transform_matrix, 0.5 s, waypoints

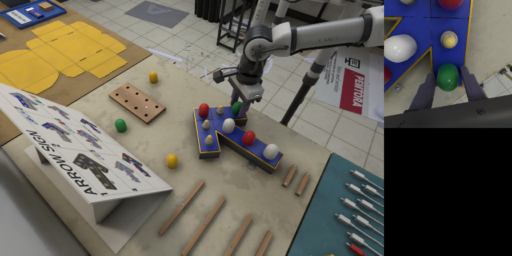R 577 40 60, 0 0 -100, -49 -87 0, 43. Base. Camera 1030 203 548, -48 -36 -80, -64 77 4
matrix: 0.874 -0.486 -0.001 0.577 -0.486 -0.874 -0.001 0.040 -0.001 0.001 -1.000 0.060; gripper: 0.043
base: 0.000 0.000 0.000

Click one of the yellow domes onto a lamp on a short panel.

matrix: 0.874 -0.486 -0.002 0.582 -0.486 -0.874 -0.001 -0.002 -0.001 0.001 -1.000 0.131; gripper: 0.046
